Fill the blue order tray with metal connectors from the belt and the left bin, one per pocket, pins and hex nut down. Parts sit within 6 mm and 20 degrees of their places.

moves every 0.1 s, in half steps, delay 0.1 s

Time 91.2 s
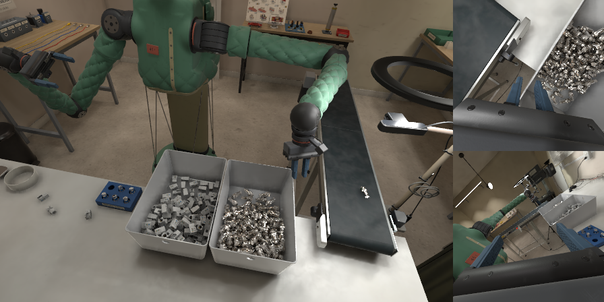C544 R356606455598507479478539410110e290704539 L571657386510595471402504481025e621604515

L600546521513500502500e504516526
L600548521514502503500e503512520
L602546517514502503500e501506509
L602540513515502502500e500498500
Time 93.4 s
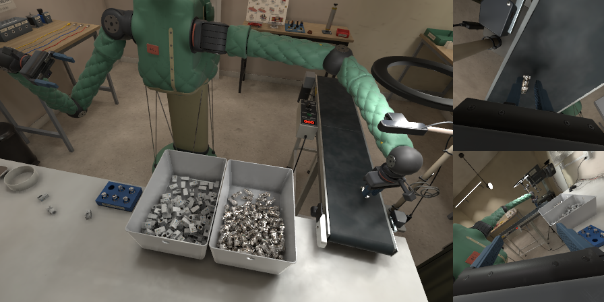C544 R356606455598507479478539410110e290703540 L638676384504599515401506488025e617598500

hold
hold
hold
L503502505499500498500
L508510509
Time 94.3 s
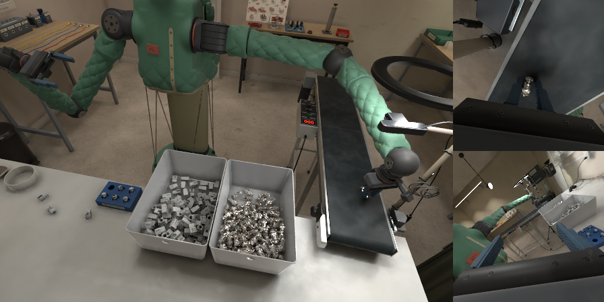C544 R356606455598507479478539410110e290703540 L639680386505599515401507487025e617599501

hold
hold
L499498503499500498475
hold
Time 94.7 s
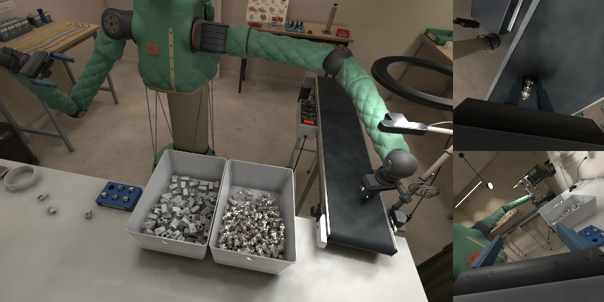C544 R356606455598507479478539410110e290703540 L639681386505599515401507487025e617599500

hold
hold
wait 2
L492484502
L483470503497500499500
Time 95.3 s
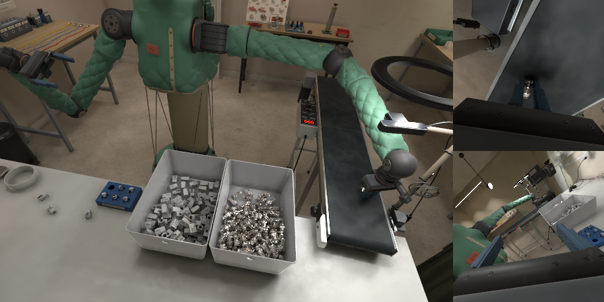C544 R356606455598507479478539410110e290703540 L639681386505599515401507487017e617599500

L464458506493500497500
L441454508491502496500
L417456511485502495500
L399462511480502494500
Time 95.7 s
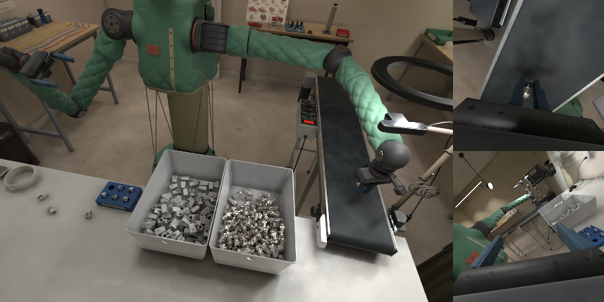C544 R356606455598507479478539410110e290704540 L631674386508599509401509488017e619600506

L391470513479502492500
L385474512477502493500
L385472507477500493500e503514524
L384470506476500496500
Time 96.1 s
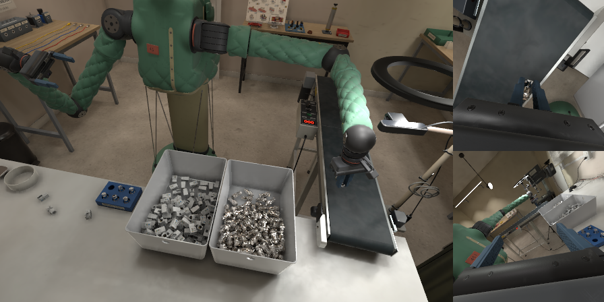C544 R356606455598507479478539410110e290703540 L609668388514599494402513487017e621603516

L385458500477500497500
L390452500478498499500
L394444492481496500500
L395442489483496503500
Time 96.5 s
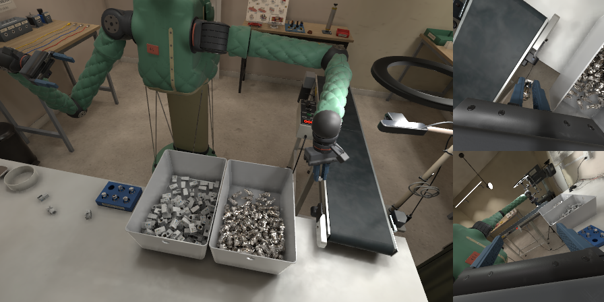C544 R356606455598507479478539410110e290703540 L586660388516596478402513484017e622605519

L394442488484496505500
L390448490484496505500
L387458492484498505500
L383472497484498505500
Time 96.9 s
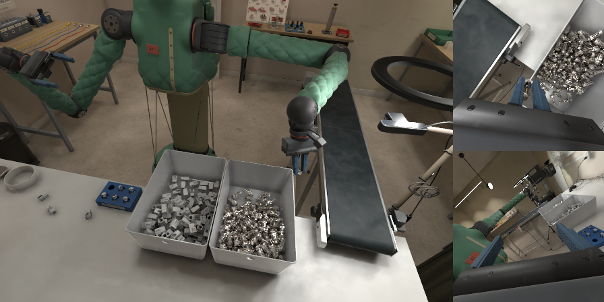C544 R356606455598507479478539410110e290703540 L564650385515594468402508480017e620602513

L381482500486498504500
L380492503488500503500
Re501498494 L383496504487502501500e477468432
L379500506487502501500
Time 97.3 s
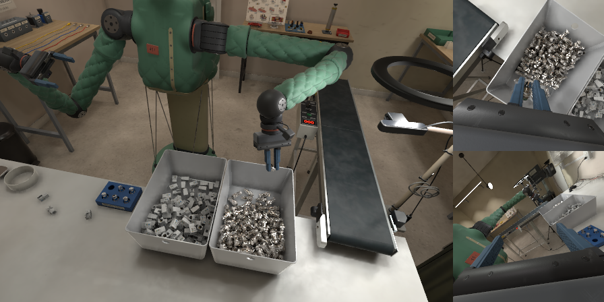C544 R356606455598507479478539410110e290703539 L540647385513590459402504478017e618598503

L375498506486502499500
L373500507486502499500
L383498504487502501500
L382494502486502499500e448456403
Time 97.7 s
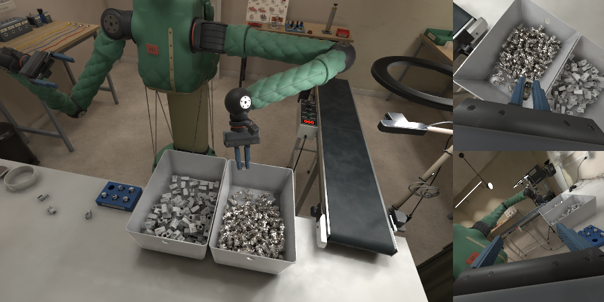C544 R356606455598507479478539410110e290703540 L515648385513586450402502479017e612591488

L382490502486502499500
L382486502485502498500
L381488505485502498500
L382490507482500497500e414462393
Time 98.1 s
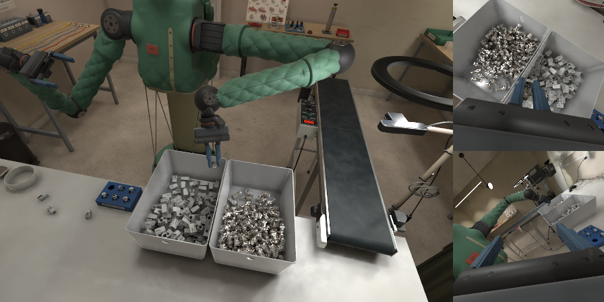C544 R356606455598507479478539410110e290703539 L491646385513580442402502480017e601583469

L381492509482500497500
L378492511480498498500
L382498514480498498500e384482395
L386502516479498496500e374484399
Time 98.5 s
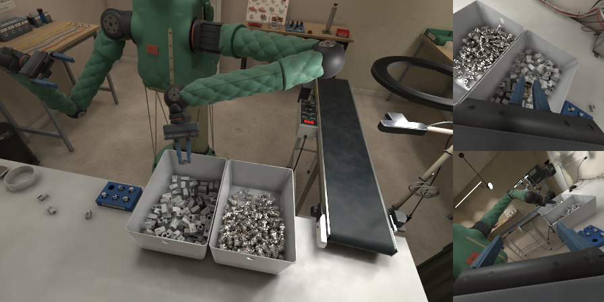C544 R356606455598507479478539410110e290703539 L467646387515572432402500479017e582577447

L387508518476498496500e362490402
L387514518475498494500
L388518517472498493500
L391524518472498493500e341522421
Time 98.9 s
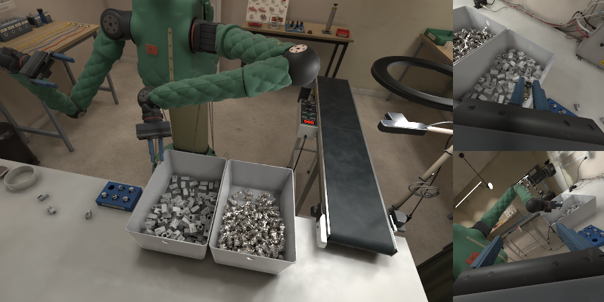C544 R356606455598507479478539410110e290703539 L444648390519559421403501477017e556574428

L391530518471500494500e338526431
L392532515468502494500e338532442
L396538514468502494500e342542454
L398542513468502494500e342548463
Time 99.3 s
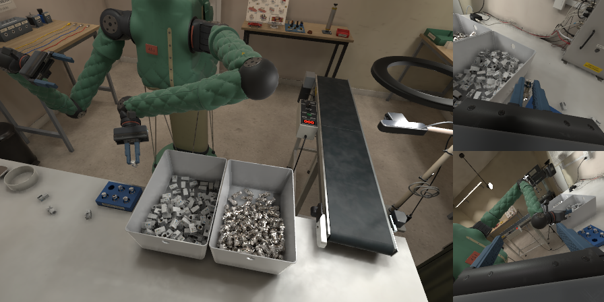C544 R355606455598507479478539410110e290703540 L421655392521540411403500477017e524579414

L410542510471504494500e359546476
L421544509474504495500e371534485
L430546508476504496500e352498497
L437552508479502496500e338476508
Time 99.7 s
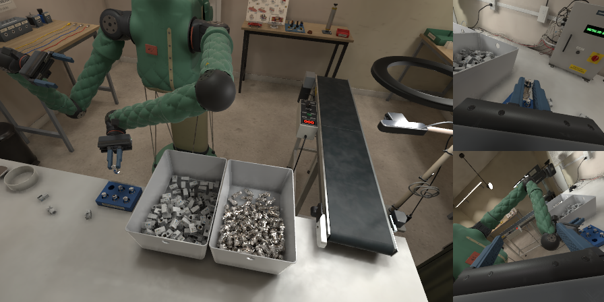C544 R355606455598507479478539410110e290703539 L403664394520521404402500479017e495587408

L446554507482502497500e343476516
L463552504489502497500e386500516
L482542502494500499500e435516509
L497532502e467522504
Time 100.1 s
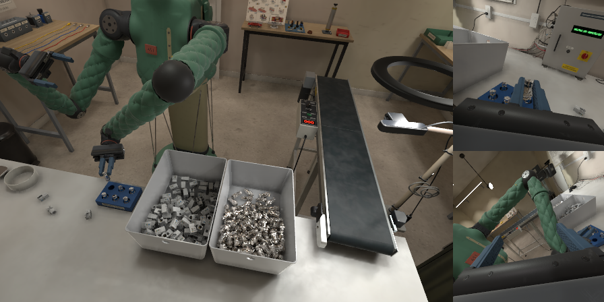C544 R355606456598507479478539410110e290703539 L392675395519509402402500481017e465582410

L501518502500500500500
L501504502
hold
hold
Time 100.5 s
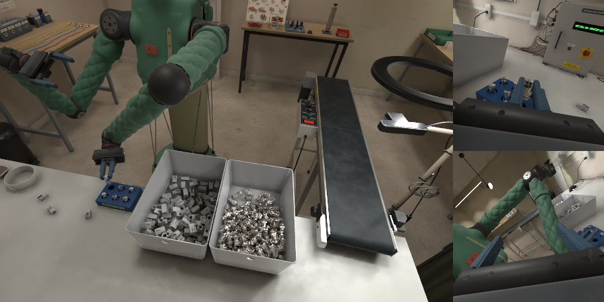C544 R356606456598507479478539410110e290703539 L392679395519508402402500480017e461585411

hold
hold
hold
L506498499
hold
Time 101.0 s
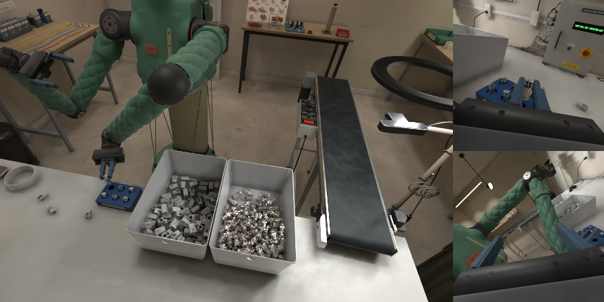C544 R355606456598507479478539410110e290703539 L392679395519508402402500481017e461585411

hold
hold
L502510503
L502522503
L502528503502500499500
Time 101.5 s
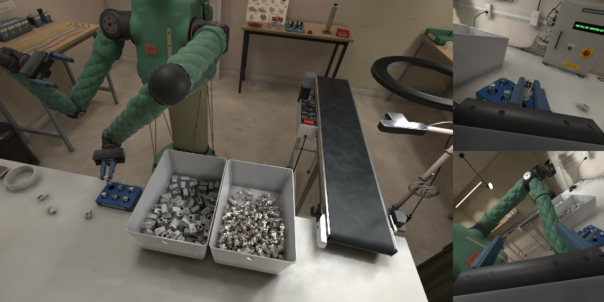C544 R355606456598507479478539410110e290703539 L392680395519508402402500480017e462585411

L502528503
L502526503
L504522502
L503520501501500502500
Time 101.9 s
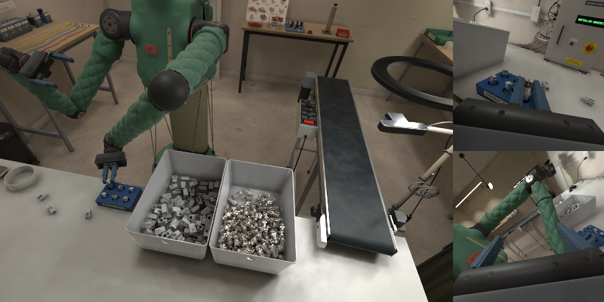C544 R355606455598507479478539410110e290703539 L392687395520509402402501480017e460591410

L503520501
L501518502
L502514503
hold
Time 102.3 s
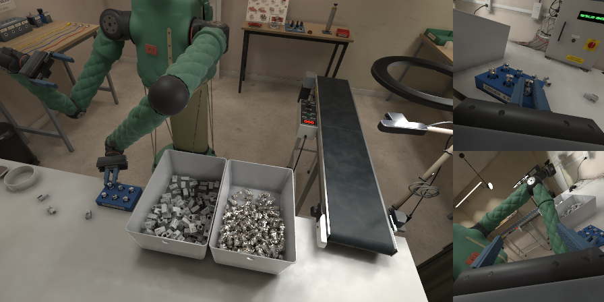C544 R355606456598507479478539410110e290703539 L392691395520510402402500480017e460594410

L503500501
hold
hold
L503498501500500500515
hold
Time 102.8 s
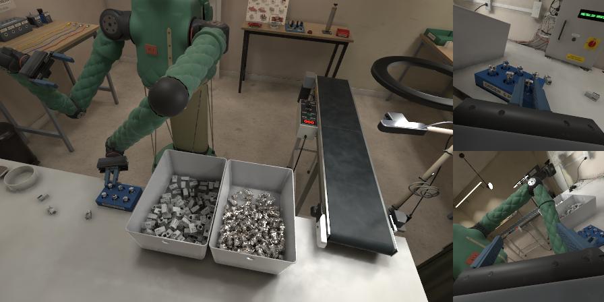C544 R355606456598507479478539410110e290703539 L392692395519510402402500480017e460595410

hold
hold
L502494503
L502482503e494488501
